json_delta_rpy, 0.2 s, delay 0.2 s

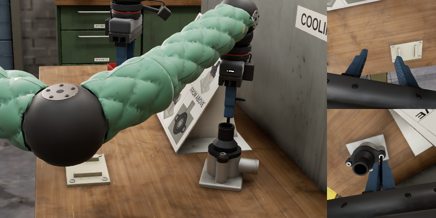R 805 -355 139, 0 0 -100, 46 89 0, 6. L 598 -220 204, 0 0 -100, -45 -89 0, 56. Base. Camera 367 -1386 543, 25 90 -34, 97 -26 4

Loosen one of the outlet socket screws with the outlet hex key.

{"right": {"position": {"x": -0.9, "y": -0.5, "z": 0.3}, "rotation": {"roll": 0.3, "pitch": 0.2, "yaw": 23.4}, "grip": 0.00}}
